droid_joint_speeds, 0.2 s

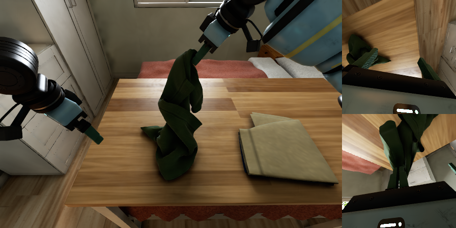R joints 117 24 -61 78 86 -87 -7, 629 -78 304, 28 43 -86, -86 51 -3, 4. L joints 118 59 -79 122 91 -91 34, 455 243 183, 15 -9 -98, 50 87 -1, 110. Torso joints 397. Base. Head 0 45. Camera 199 0 503, 71 0 -71, 0 -100 0

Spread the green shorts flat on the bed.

[0.22, -0.05, 0.24, 0.02, -0.02, 0.04, 0.25, 0.98, 0.00, 0.00, 0.00, 0.00, 0.00, 0.00, -0.01, 0.00, -0.001, 0.000, 0.000, 0.00, 0.00, 0.00]
